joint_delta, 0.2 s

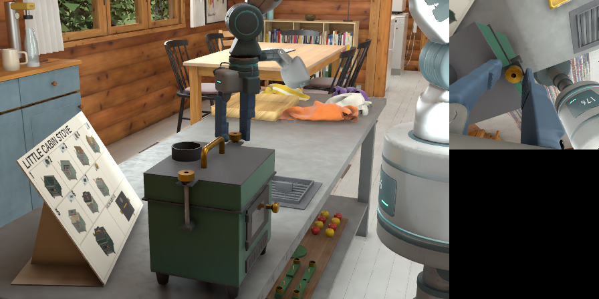R joints -9 24 115 -1 40 -113, 507 72 258, 1 -1 -100, -85 -53 0, 42. Torso joints 241. Base. Camera 480 1291 590, 5 -96 -29, -100 -5 0

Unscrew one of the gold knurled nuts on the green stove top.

R490499502505500816500 B500500500
